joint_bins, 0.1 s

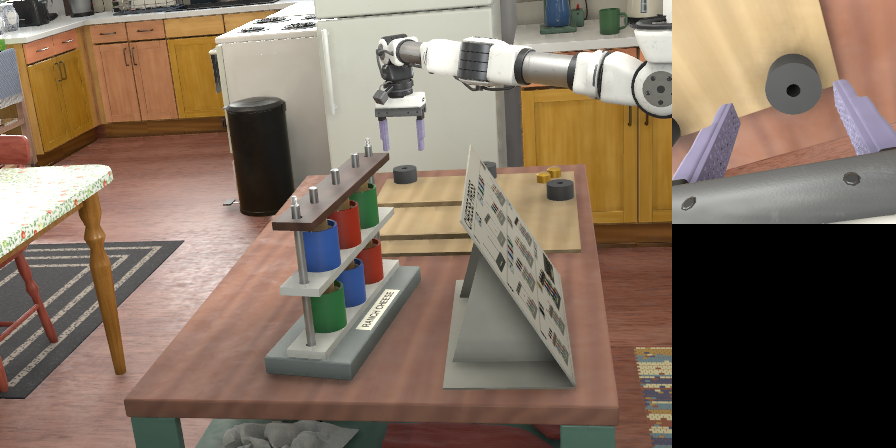R joints 21 96 101 40 77 88 39, 775 -451 959, -1 0 -100, 99 -14 -1, 74. Torso joints 679. Base. Camera 447 1695 1501, 22 -92 -31, -98 -20 -10

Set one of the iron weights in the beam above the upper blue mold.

132 126 128 121 128 128 131 171 128 128 128 128
